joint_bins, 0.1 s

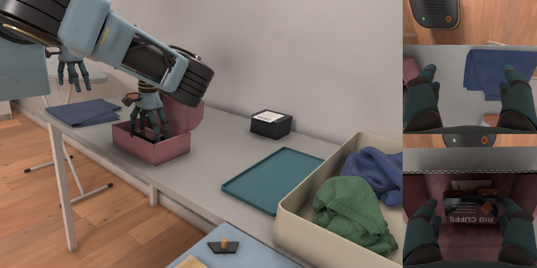R joints 61 14 -80 88 62 -92 -19, 435 4 61, 0 0 -100, 0 100 0, 112, tips 19 -65 131, 19 65 131, -19 64 131, -19 -65 132. L joints 41 87 -46 130 84 -87 -48, 359 330 166, 1 1 -100, 0 100 1, 112, tips 19 66 131, 19 -67 131, -19 -67 131, -19 66 131. Torso joints 706. Base. Camera -97 -676 404, 70 60 -38, 67 -74 5

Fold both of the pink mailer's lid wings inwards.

130 129 130 131 130 124 129 255 128 128 128 128 128 128 128 128 128 128 128 128 130 123 129 126 127 124 123 255 128 123 128 128 133 128 128 133 128 128 123 128 128 128 128 128
